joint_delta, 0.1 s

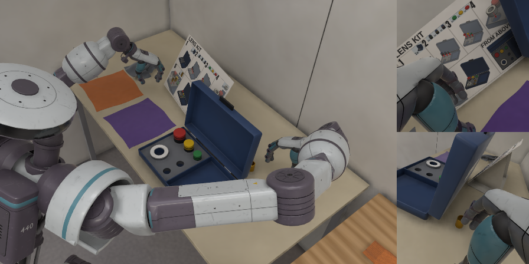R joints -42 119 46 70 151 -72 -78, 707 -503 123, -25 9 -97, 34 94 0, 85, tips 21 5 153, 30 110 154, 6 110 154. L joints 84 38 -39 89 64 -78 -7, 851 204 163, 0 1 -100, -76 64 0, 48, tips 22 -24 153, 30 -92 155, 5 -93 155. Torso joints 420. Base. Camera -265 -681 1263, 61 34 -72, 50 -86 2

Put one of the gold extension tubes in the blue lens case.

R477531515471511508502499t500500500i500501500m500501500 L499500500501501500500500t500500500 B500500500
